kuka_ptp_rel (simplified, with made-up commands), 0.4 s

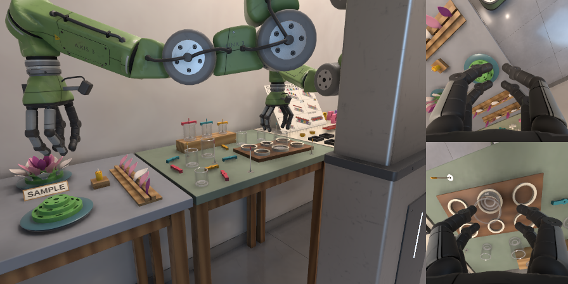R joints 14 -33 79 61 130 135 41, 429 -283 918, 1 0 -100, 26 96 0, 69, tips 19 -43 147, 18 42 146, -18 43 146, -18 -42 146. L joints 53 -25 96 41 120 147 31, 318 514 1007, 0 0 -100, -80 60 0, 16, tips 18 16 146, 18 -16 146, -18 -16 146, -18 16 146. Torso joints 763. Base. Camera -314 540 1149, 80 -54 -26, -56 -82 -4

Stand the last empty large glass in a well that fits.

R: PTP_REL {A1 -12.53, A2 11.04, A3 -2.45, A4 -9.20, A5 0.55, A6 -0.81, A7 2.73}
R: GRIP(69.9)
L: PTP_REL {A1 0.07, A2 -0.18, A3 0.06, A4 0.13, A5 0.05, A6 -0.03, A7 -0.04}
L: GRIP(15.8)
